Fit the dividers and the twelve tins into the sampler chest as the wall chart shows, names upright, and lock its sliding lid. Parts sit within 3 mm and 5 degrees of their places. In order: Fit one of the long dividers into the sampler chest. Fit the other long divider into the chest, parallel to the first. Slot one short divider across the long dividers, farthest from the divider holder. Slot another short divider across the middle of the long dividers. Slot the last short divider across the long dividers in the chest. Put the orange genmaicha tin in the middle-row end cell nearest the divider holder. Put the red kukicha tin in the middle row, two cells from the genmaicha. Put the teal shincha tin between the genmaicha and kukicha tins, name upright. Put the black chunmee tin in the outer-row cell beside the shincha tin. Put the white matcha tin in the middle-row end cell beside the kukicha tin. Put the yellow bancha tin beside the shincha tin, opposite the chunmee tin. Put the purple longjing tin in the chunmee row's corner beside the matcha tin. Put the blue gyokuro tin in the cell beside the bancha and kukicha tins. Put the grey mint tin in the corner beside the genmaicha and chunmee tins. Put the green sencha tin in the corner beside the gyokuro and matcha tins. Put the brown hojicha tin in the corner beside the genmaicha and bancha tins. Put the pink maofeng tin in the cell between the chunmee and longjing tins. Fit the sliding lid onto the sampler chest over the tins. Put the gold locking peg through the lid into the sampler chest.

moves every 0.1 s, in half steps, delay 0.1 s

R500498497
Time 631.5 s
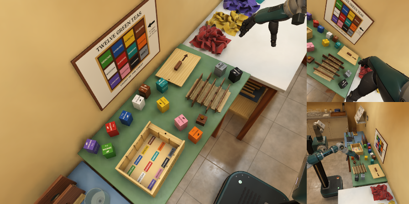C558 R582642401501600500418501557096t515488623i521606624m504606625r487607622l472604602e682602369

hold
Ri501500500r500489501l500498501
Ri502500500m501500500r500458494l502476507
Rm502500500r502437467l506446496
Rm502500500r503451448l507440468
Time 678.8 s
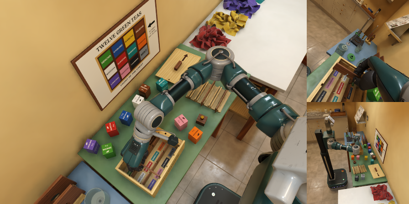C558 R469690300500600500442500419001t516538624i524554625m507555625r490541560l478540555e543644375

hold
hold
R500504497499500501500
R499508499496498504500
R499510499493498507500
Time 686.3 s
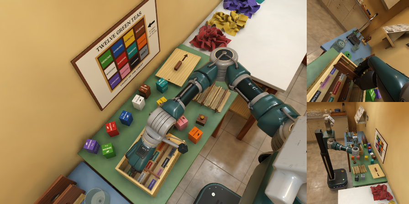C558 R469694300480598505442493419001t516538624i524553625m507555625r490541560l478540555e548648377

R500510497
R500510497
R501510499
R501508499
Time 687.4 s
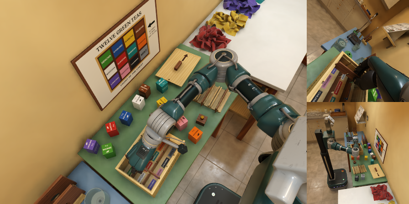C558 R469696300481598505442493419001t516538624i524553625m507555625r490541560l478540555e548649377

R500516497e500502500
R499526499t501505499
R500534497
R500536497
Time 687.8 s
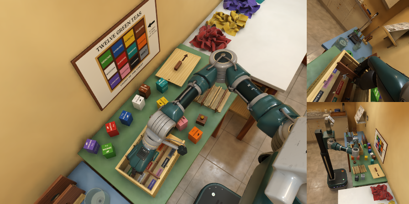C558 R469700300481598505442493419001t516538624i524554625m507555625r490541560l478540555e548650377

R501538499
R501538499
R500534497
R500530497
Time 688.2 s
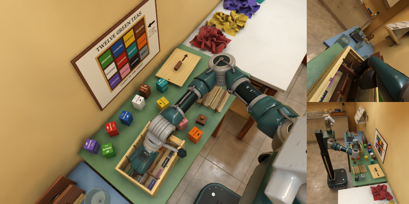C558 R469708300481598505442493419001t516538624i524554625m507555625r490541560l478540555e548654377

R500522497
R501512499
R501504496
hold
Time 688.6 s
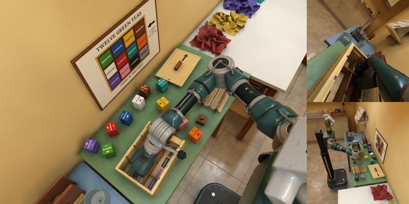C558 R469712300481598505442493419001t516538624i524554625m507555625r490541560l478540555e548657376

hold
R501500499
hold
hold
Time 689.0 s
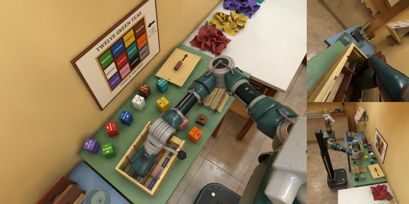C558 R469712300481598505442493419001t516538624i524554625m507555625r490541560l478540555e548657376

hold
Rt500502500i499499500m500499500
R500498497t500501500i500499500m500499500
Rt500499500i500501500m500501500
Rt500498500i500502500m500502500
Rt500498500i500503500m500503500
Rt500497500i500503500m500503500
Rt500497500i500505500m500504500r500500502l500500502
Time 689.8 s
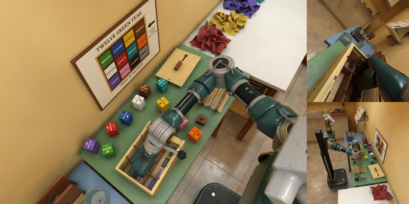C558 R469712300481598505442493419005t516536625i524556626m507557625r490541560l478540555e548657376

hold
Rt499499500r500500502
R500494497r500500502l500500502
R501482499r500500502
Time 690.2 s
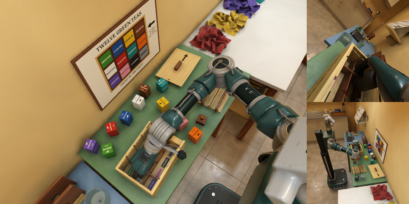C558 R469712300481598505442493419012t516533625i524560626m507561625r490541562l478540556e548657376

R503456497r500500502
R503426497r500500502l501500501e498456506
R503414497t500499500i500501500m500501500e499450507
R503428500500502500500r500499501e499456504
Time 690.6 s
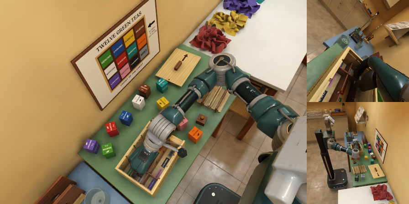C558 R469704300481598505442493419013t515533625i524561626m507561625r490541565l478540558e548653377

R512456511499506499500l500499501e516474509
R526480528499514499500e543494517
R546494554494526498500e581502527
R568502580493538496500e617502532
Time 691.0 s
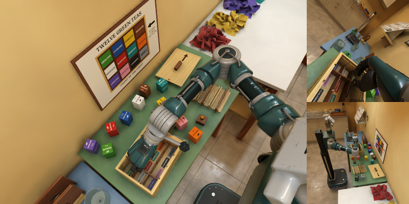C558 R471693303481598505439492421014t515532625i524562626m507562625r490540566l478539559e551646379

R584500599490548496500e645498527
R591500608490552496500e662494516
R594500611491554495500
R594502611493554493500
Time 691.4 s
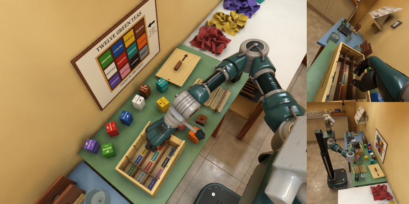C558 R487693322484599504418489444014t515532625i524562626m507562625r490540566l478539559e579646384

R594500611493554493500
R593500612493554493500
R594500614493556493500
R594500611494556492500
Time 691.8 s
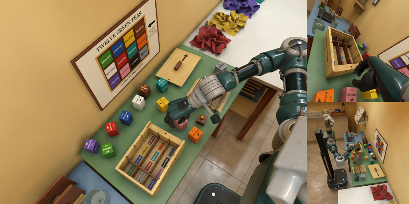C558 R506693345489599502403490480014t515532625i524562626m507562625r490540566l478539559e611643379

R594498611495556493500
R594498611495554493500
R594504611497554495500e578486436
R593512609497554492500e563490444
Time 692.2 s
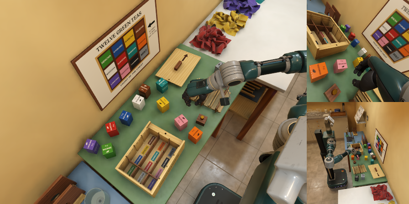C558 R525693368494600501402494519014t515532625i524562626m507562625r490540566l478539559e634639366

R582528600498548493500e543492458
R568548582498540493500e525494474
R547554555501528496500
R526540531501516499500
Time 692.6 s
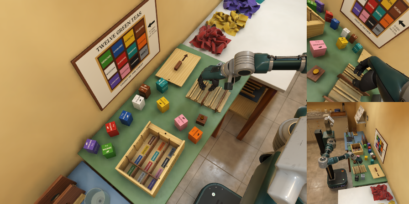C558 R543699388499600500414499550014t515532625i524562626m507562625r490540566l478539559e643637357

R511522512501508499500
R503508503
hold
hold
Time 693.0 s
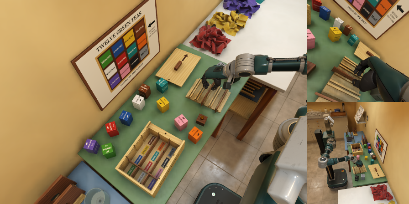C558 R546705393500600500418500557014t515532625i524562626m507562625r490540566l478539559e644637356

hold
hold
hold
hold
hold
hold
R499498499
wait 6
R500506497
R500512497
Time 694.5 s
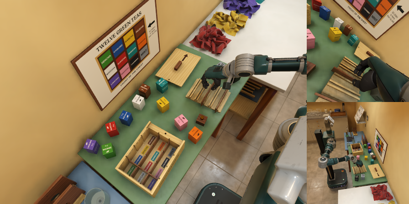C558 R546704393500600500418500557014t515532625i524562626m507562625r490540566l478539559e644637357

R500526497
R500534497t500504500i500496500m499497500
R500532497t500507500i500494500m499495500
R500522497i500494500m500495500
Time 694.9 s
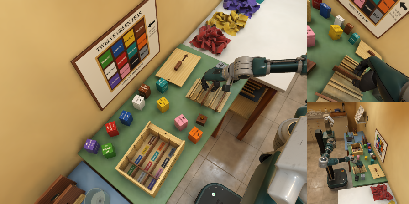C558 R546709392500600500418500557013t515533625i524561626m507561625r490540566l478539559e643637358

Rt500506500i499494500m500495500
Rt500505500i499494500m500495500
Rt500502499i500497499
Rt501507497i499497498m500498498r500500499l501500499
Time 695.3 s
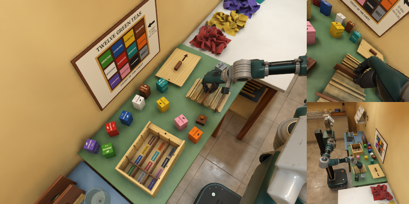C558 R546712392500600500418500557001t515539626i524554627m506555626r490540566l478539559e642637358

Rt501508497m500499498r500500497l501501498
Rl501500497
Rr500500497
Rr500501498l500500498
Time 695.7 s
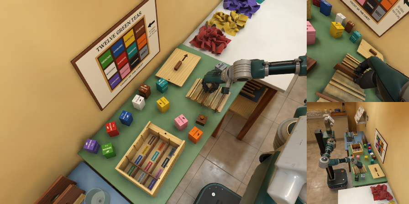C558 R546712392500600500418500557001t515540625i524555626m506556625r490540564l479539557e642637358

hold
hold
R500488497
R500472497
R498438496500498500500
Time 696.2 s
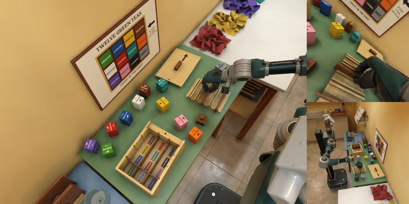C558 R546711392500600500418500557001t515540625i524555626m506556625r490541562l479540556e642637358

R494410489500496500500t500506499m500497499r500501499l500501499
R479404473500486500500e505504494
R463420454500476500500e493512507
R438450428500462500500
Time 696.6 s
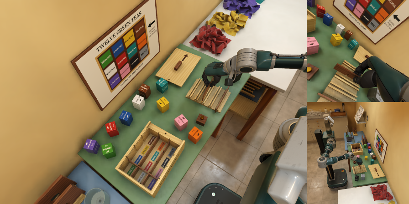C558 R544694389500600500415500552001t514540625i524555626m507556626r490541561l479540555e644636356

R420478407500450500500
R406496392499442499500
R401500385500438500500
R400500384500436500500
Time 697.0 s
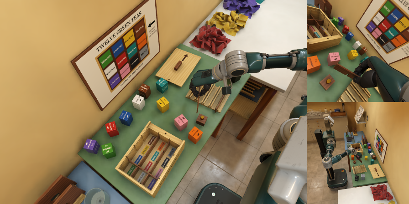C558 R528690371500600500402500520000t514540625i524555626m507556626r490542561l479540555e636638364

R400500381499436501500
R401500382499438501500
R401500382499438501500e357518552
R401498382500436500500e341514540
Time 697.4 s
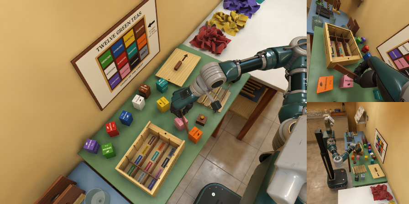C558 R508690348500600500403500475000t514540625i524555626m507556626r490542561l479540555e612642378

R403498381500436500500e333510525
R404498382499438501500
R407498388499442501500
R422498404499450501500
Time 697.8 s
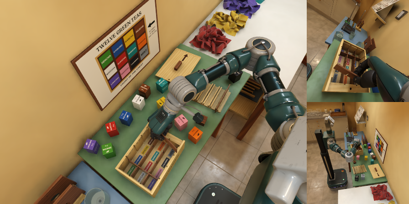C558 R488690325501600500423500436000t514540625i524555626m507556626r490542561l479540555e579645384

R439498424499460501500
R462498453500476503500
R482498476500488503500
R495500490500496500500
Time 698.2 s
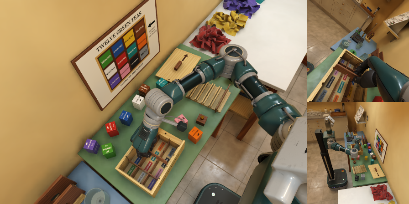C558 R476690312500600500441500419000t514540625i524555626m507556626r490542561l479540555e556647380

hold
R500500497500500500500t502506498i500497499
hold
hold
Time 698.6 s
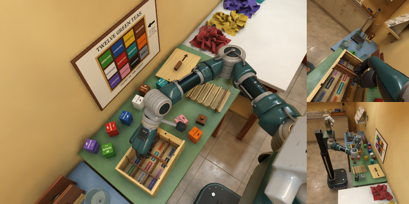C558 R476690311500600500442500419000t515540625i524555626m507556626r490542561l479540555e554648380

hold
hold
hold
hold
R503500497
hold
hold
R500500497
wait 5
R501502496
R501504496501502501500
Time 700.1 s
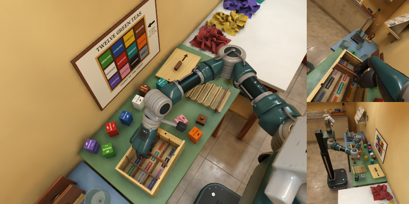C558 R476690312500600500442500419000t515540625i524555626m507556626r490542561l479540555e554648380

R501506496503502503500
R501504499
R501502499
hold
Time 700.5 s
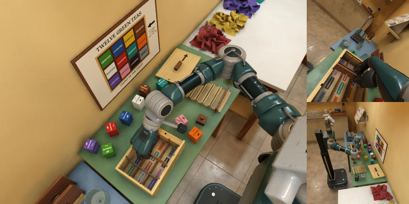C558 R476691311499600501441500419000t515540625i524555626m507556626r490542561l479540555e555648380

R500500497
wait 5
R500500497
R500504497
R500508497
R501512496
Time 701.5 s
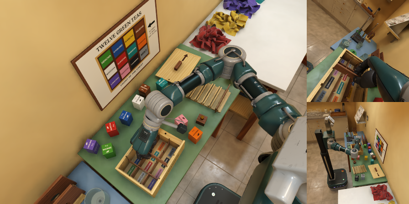C558 R476692311499600501441500419000t515540625i524555626m507556626r490542561l479540555e555648380

R501516496e504504501
R500518497e504504501
R501516499e504504501
R501514499500500500500
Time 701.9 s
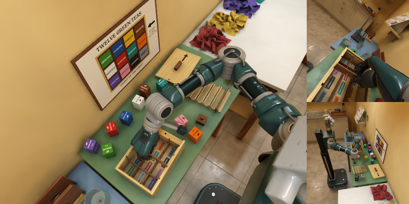C558 R476695311499600501441500419000t515540625i524555626m507556626r490542561l479540555e555649380

R500510497
hold
hold
hold
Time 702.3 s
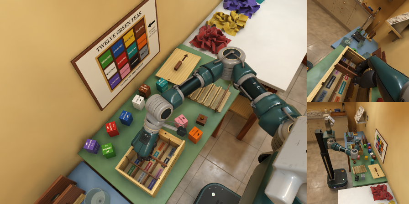C558 R476697311499600501441500419000t515540625i524555626m507556626r490542561l479540555e555650380

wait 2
R501502499
R501506499
R501516499t500506498
R501524496
R501532496
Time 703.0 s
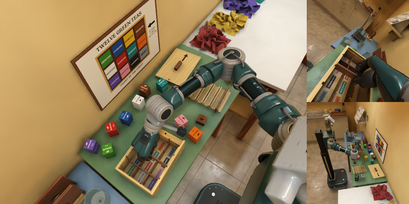C558 R476698311499600501441500419000t515540625i524555626m507556626r490542561l479540555e555651380

R500534497
R501538499
R500536497
R500534497
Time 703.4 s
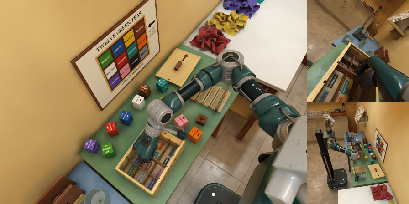C558 R476705311499600501441500419000t515540625i524555626m507556626r490542561l479540555e555654379

R500530497
R501520499
R501512499
hold
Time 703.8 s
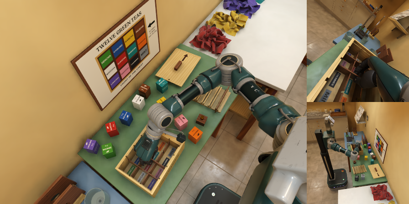C558 R476711311499600501441500419000t515540625i524555626m507556626r490542561l479540555e556658379

hold
R500500497
hold
hold
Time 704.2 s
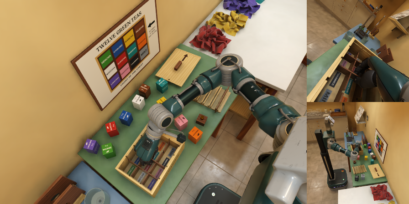C558 R476712311499600501441500419000t515540625i524555626m507556625r490542561l479540555e556658379

Rt500503499i500499500m500498499
R500498497t499500500i500499500m500499500
Rt500499500i500501500m500501500
Rt500499500i500502500m500502500
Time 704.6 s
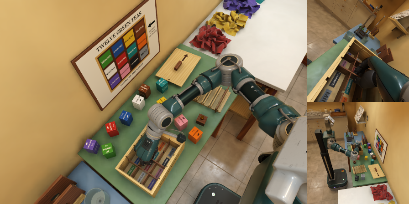C558 R476712311499600501441500419002t515539625i525555626m507556626r490542561l479540555e556658379

Rt500498500i500503500m500503500
Rt500497500i500503500m500503500
Rt500494500i500505500m500504500r500500502l500500502
Ri499503500m500502500l500499503
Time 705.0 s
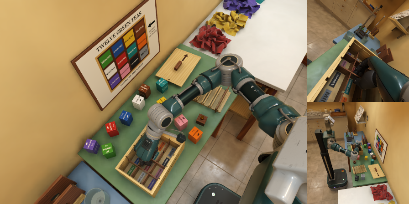C558 R476712311499600501441500419008t515536625i524558626m507559626r490542561l479541555e556658379

Rt500498500l501498503
Rr500500502l501499503
R501492499l500500502
R501482499t500500499i500500499r499500502
R500456497r500499501e500474506
